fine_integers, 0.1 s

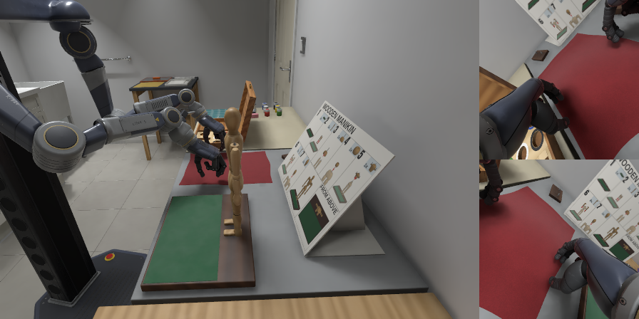R 534 139 37, 0 0 -100, 95 30 0, 38, tips 15 20 124, 24 74 125, 7 73 125, -10 40 66, -22 39 60. L 490 352 37, 0 0 -100, -100 4 0, 38, tips 15 -20 124, 23 -73 125, 6 -73 125, -10 -41 66, -21 -39 60. Base. Camera 811 -606 491, -20 87 -46, 98 21 -3
53403,13938,3715,18542,25330,-44,3810,1491,2031,12437,2380,7353,12510,651,7329,12481,-979,4007,6636,-2153,3896,5998,48988,35245,3707,21742,-22645,28,3843,1527,-2003,12432,2346,-7344,12532,597,-7346,12519,-994,-4051,6587,-2107,-3917,5987,0,0,0

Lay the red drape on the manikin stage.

53416,13918,2033,18547,25319,-19,3862,1495,1968,12424,2377,7357,12507,672,7346,12534,-992,4005,6568,-2134,3898,6008,48997,35217,2011,21761,-22654,40,3843,1541,-1997,12430,2344,-7349,12530,594,-7351,12515,-999,-4053,6556,-2168,-3900,5918,-4,-1,0
